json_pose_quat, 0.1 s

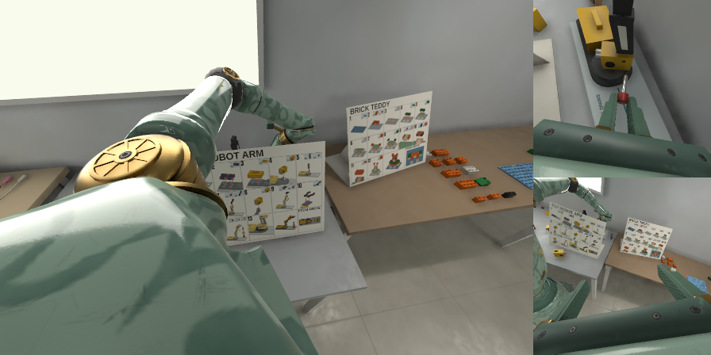R 480 -233 557, 22 82 -53, 91 3 42, 110. L 400 579 96, -50 47 -73, 73 68 -6, 17. Base. Head 62 47. Camera 141 70 567, 33 60 -73, 88 -48 0
{"right": {"position": [0.480, -0.233, 0.557], "rotation": [0.186, -0.534, -0.694, -0.445], "gripper": 0.110}, "left": {"position": [0.400, 0.579, 0.096], "rotation": [0.346, -0.379, -0.850, -0.119], "gripper": 0.017}, "base": [0.000, 0.000, 0.000], "head": [1.075, 0.813]}

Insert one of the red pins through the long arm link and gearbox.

{"left": {"position": [0.396, 0.587, 0.078], "rotation": [0.380, -0.316, -0.859, -0.132], "gripper": 0.015}}
